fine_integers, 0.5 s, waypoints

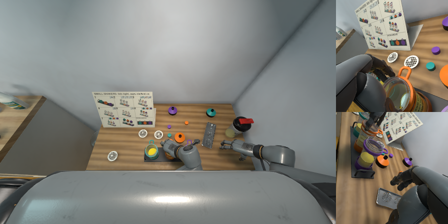R 262 -362 983, 1 0 -100, 64 77 1, 96, tips 17 -10 123, 29 103 124, 6 103 124, -13 40 66. L 287 -19 956, 0 1 -100, -58 -81 0, 72, tips 17 -1 124, 27 -90 125, 6 -91 124, -14 -42 57. Base. Head 0 58. Camera 119 0 1649, 53 0 -85, 0 -100 0
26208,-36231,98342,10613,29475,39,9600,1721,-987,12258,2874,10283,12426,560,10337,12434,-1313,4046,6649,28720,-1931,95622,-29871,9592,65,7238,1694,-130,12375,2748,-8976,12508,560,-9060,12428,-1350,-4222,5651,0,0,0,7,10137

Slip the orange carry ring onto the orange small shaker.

26212,-36218,98345,10612,29476,37,9600,1643,-975,12290,2905,10367,12449,560,10394,12435,-1330,4044,6659,28733,-1906,94482,-29877,9601,62,5753,1692,-1263,12465,2764,-8590,12565,560,-8539,12418,-1327,-4145,5694,-3,0,-3,0,10134
